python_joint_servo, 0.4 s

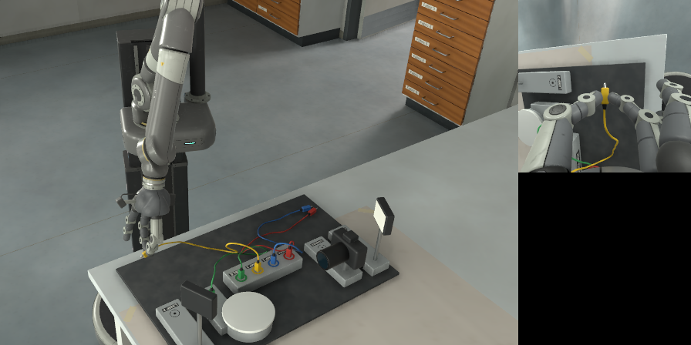R joints -28 25 -37 135 -132 -10 -59, 513 -82 123, 30 -16 -94, -93 -26 -25, 7, tips 0 -16 175, 30 96 175, 0 15 177, -30 108 170. Torso joints 890. Base. Camera 1839 -154 1285, -79 23 -57, 25 97 4
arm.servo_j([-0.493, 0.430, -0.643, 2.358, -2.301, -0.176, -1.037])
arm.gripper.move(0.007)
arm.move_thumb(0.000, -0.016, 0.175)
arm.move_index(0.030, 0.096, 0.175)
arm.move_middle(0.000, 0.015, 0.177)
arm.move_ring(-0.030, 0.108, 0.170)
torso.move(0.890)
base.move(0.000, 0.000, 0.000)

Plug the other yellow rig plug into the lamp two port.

arm.servo_j([-0.126, 0.411, -0.403, 2.266, -1.957, -0.385, -1.246])
arm.gripper.move(0.000)
arm.move_thumb(0.000, 0.019, 0.154)
arm.move_index(0.030, 0.096, 0.176)
arm.move_middle(0.000, -0.036, 0.141)
arm.move_ring(-0.030, 0.105, 0.172)
